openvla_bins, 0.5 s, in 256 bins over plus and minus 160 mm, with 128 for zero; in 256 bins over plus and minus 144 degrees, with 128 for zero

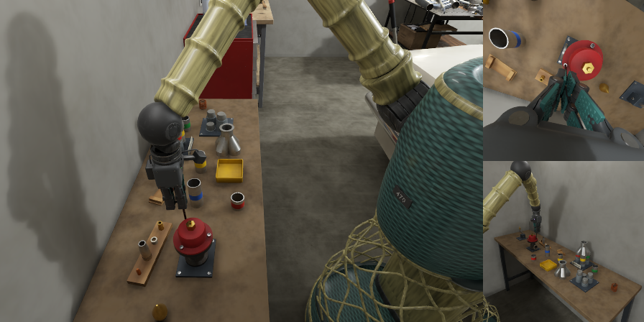R -165 103 710, -1 77 64, 9 64 -76, 4. Camera 735, 0 -76 -64

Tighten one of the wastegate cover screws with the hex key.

130 127 121 128 111 114 0
